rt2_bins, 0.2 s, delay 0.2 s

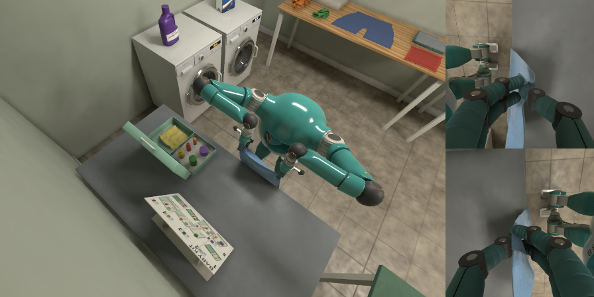R 311 -127 974, 2 0 -100, -100 1 -2, 0, tips 0 -7 146, 12 -1 146, -12 5 148. L 316 121 982, 3 1 -100, 100 -2 3, 0, tips 0 7 145, 12 -3 146, -12 -5 147. Base. Camera 875 124 1967, -42 -29 -86, -63 78 5

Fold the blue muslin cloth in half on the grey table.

0 164 128 116 129 117 128 255 128 128 128 128 128 128 128 128 128 165 128 115 128 117 128 255 128 128 128 128 128 128 128 128 128 128 128 128
